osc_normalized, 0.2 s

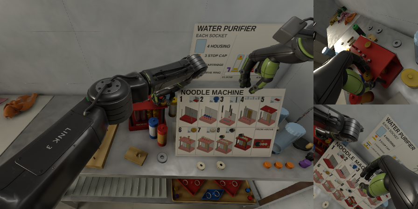R 424 -258 1177, 0 0 -100, 98 17 0, 12, tips 15 33 124, 24 60 126, 7 61 125, -10 40 66, -22 39 59. L 559 -23 988, 0 -1 -100, -19 -98 1, 28, tips 15 -26 124, 24 -68 125, 6 -68 125, -10 -40 66, -22 -39 60. Base. Head 1 43. Camera 106 -2 1403, 73 2 -69, 2 -100 0

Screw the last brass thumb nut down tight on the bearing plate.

[0.000, 0.000, 0.000, 0.000, 0.000, 0.000, 0.73, 0.000, 0.000, 0.000, 0.000, 0.000, 0.000, 0.000, 0.000, 0.000, 0.000, 0.000, 0.000, 0.000, 0.000, 0.000, 0.000, 0.000, 0.000, 0.000, 0.002, -0.004, 0.58, -0.001, -0.023, 0.000, 0.000, 0.025, 0.000, 0.000, 0.031, -0.001, 0.000, 0.000, 0.000, 0.000, 0.000, 0.000, 0.000, 0.000, 0.000, 0.000, 0.000]
